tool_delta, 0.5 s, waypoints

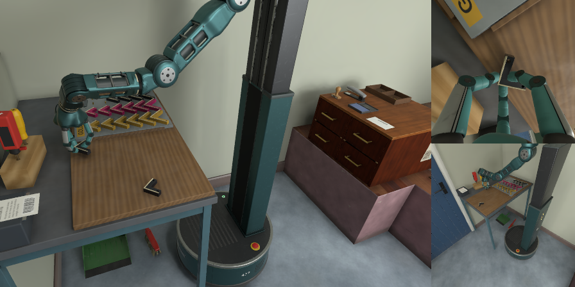R -431 572 810, 0 100 0, 81 0 -59, 15, tips 0 -16 151, 14 8 152, -13 8 152. Base. Camera 1487, 4 55 84, 100 -6 0

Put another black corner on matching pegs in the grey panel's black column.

R559440482500500500485t500518491i476486484m523487485 B500500500
